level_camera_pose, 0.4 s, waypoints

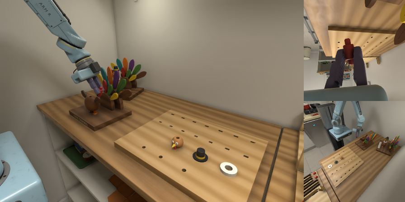R -202 193 603, 45 88 -13, 28 0 96, 17. Base. Camera 363, -1 38 93, 100 1 0
R450548401545588487528500596017 B500500500

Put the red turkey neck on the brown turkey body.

R432547424561566457558500582000
